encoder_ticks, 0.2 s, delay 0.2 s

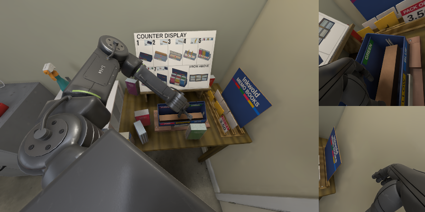R joints -17 124 39 121 94 -69 64, 461 -260 397, 0 0 -100, 99 -17 0, 81, tips 13 -10 103, 18 89 104, 3 90 105, -11 90 102, -24 88 86. L joints 94 42 -126 118 36 -59 96, 476 146 58, -6 4 -100, -100 7 6, 28, tips 13 -11 105, 13 -67 105, 5 -36 62, -9 -34 55, -18 -32 50. Torso joints 766. Base. Head 36 53. Camera 114 43 597, 49 35 -80, 59 -81 0
1858,3460,2497,3426,3123,1262,2774,81,13,-10,103,18,89,104,3,90,105,-11,90,102,-24,88,86,3121,2521,612,3394,2459,1382,3141,28,13,-11,105,13,-67,105,5,-36,62,-9,-34,55,-18,-32,50,766,0,0,2048,2456,2650

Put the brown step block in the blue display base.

1858,3461,2497,3425,3123,1262,2774,81,13,-10,103,18,89,104,3,90,105,-11,90,102,-24,88,86,3114,2575,615,3396,2460,1542,2912,28,13,-11,105,13,-68,105,5,-36,62,-9,-34,55,-18,-32,50,766,0,0,2048,2456,2650
